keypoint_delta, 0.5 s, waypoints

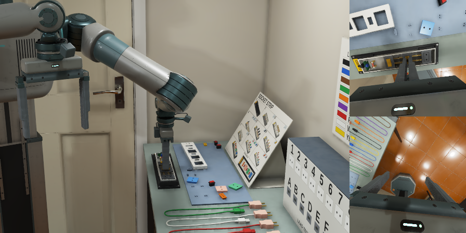R -276 369 1098, 0 100 0, -87 0 -49, 128. L -32 759 1798, 0 100 0, 11 0 -99, 7. Base. Camera 803, 0 30 96, 100 -1 0

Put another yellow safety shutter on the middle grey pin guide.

R500500500 L500499500501500485498500515 B500500500
